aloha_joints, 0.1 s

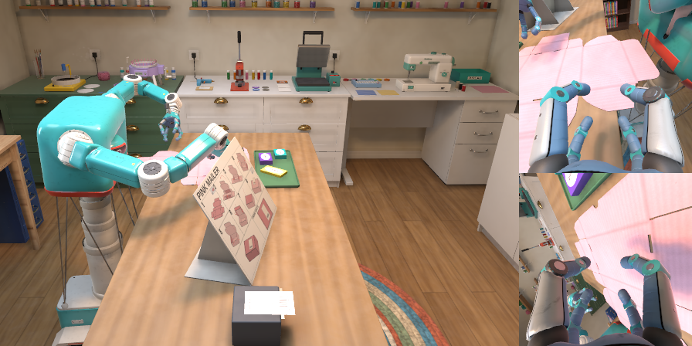R joints 72 46 -48 87 -73 62 23, 547 -64 98, 9 76 -64, -89 -22 -39, 59, tips 0 -36 123, 36 0 123, 0 36 123, -36 0 123. L joints 26 94 -28 129 -34 50 -127, 316 224 71, -5 -86 -51, -81 -26 52, 59, tips 0 36 123, 37 0 123, 0 -37 123, -36 0 123. Torso joints 340. Base. Camera 528 -1669 773, 10 90 -43, 99 -11 1
[0.459, 1.634, -0.495, 2.254, -0.594, 0.873, -2.213, 0.47, 0.000, 0.036, 0.123, 0.037, 0.000, 0.123, 0.000, -0.037, 0.123, -0.036, 0.000, 0.123, 1.260, 0.808, -0.846, 1.512, -1.272, 1.090, 0.402, 0.47, 0.000, -0.036, 0.123, 0.036, 0.000, 0.123, 0.000, 0.036, 0.123, -0.036, 0.000, 0.123, 0.340, 0.000, 0.000, 0.000]

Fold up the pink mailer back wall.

[0.165, 1.606, -0.364, 2.229, -0.474, 0.899, -2.700, 0.47, 0.000, 0.036, 0.123, 0.037, 0.000, 0.123, 0.000, -0.037, 0.123, -0.037, 0.000, 0.123, 1.217, 0.682, -0.774, 1.277, -1.163, 1.168, -0.042, 0.47, 0.000, -0.037, 0.123, 0.037, 0.000, 0.123, 0.000, 0.037, 0.123, -0.037, 0.000, 0.123, 0.340, 0.000, 0.000, 0.000]
